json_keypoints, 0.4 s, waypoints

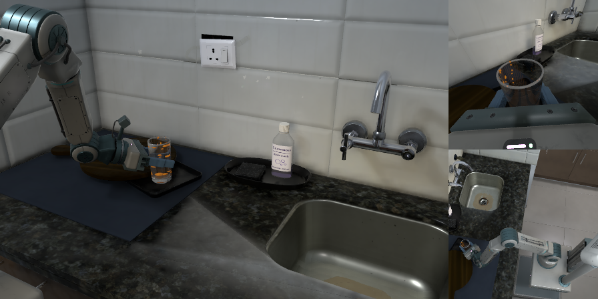R 691 -5 83, 74 -58 -34, -62 -79 0, 59. Camera -164 -659 575, 80 44 -40, 48 -88 -1
{"arm": {"points": [601.9, 64.4, 124.1, 714.8, 25.5, 83.3, 666.2, -36.3, 83.1]}}

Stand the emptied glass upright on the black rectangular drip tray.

{"arm": {"points": [601.8, 66.1, 116.2, 711.7, 23.2, 75.5, 669.3, -30.6, 75.3]}}
